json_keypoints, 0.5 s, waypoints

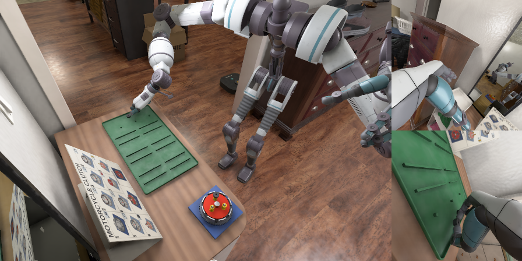R 594 -488 23, 6 -54 -84, 100 8 2, 9, tips 24 37 133, 27 77 135, 9 55 81. L 598 407 557, 67 -50 -54, -64 -76 -9, 119, tips 21 13 152, 30 -130 154, 6 -130 154. Base. Camera 1135 363 899, -54 -41 -73, -64 76 5
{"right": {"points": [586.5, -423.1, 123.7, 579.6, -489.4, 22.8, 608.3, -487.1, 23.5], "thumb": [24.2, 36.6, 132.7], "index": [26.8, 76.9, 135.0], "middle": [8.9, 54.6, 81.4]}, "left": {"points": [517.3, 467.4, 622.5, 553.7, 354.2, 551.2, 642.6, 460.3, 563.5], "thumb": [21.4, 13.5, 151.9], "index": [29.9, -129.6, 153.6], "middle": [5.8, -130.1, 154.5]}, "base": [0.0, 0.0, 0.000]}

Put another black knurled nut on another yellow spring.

{"right": {"points": [588.0, -340.8, 171.5, 603.4, -404.7, 70.6, 622.2, -398.0, 71.2], "thumb": [24.4, 39.9, 131.4], "index": [27.3, 73.3, 133.7], "middle": [8.9, 55.1, 79.4]}, "left": {"points": [517.0, 467.7, 622.5, 553.4, 354.5, 551.2, 642.4, 460.6, 563.6]}}
